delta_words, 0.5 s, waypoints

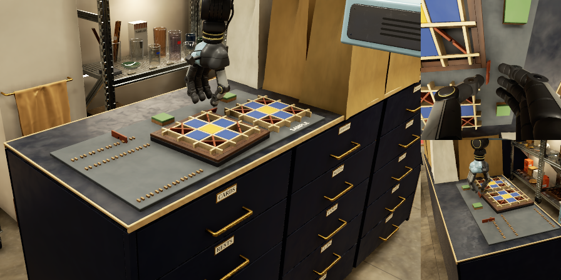R 5 505 1392, -5 100 6, -70 -7 71, 28, tips 0 -27 176, 30 24 178, 0 24 178, -30 24 178. Base. Camera 574, 1 42 91, 100 -2 0

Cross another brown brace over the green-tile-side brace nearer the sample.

R down 13 near 2 cw 1 close 7t500502500i500498500m500498500r500498500 B500500500
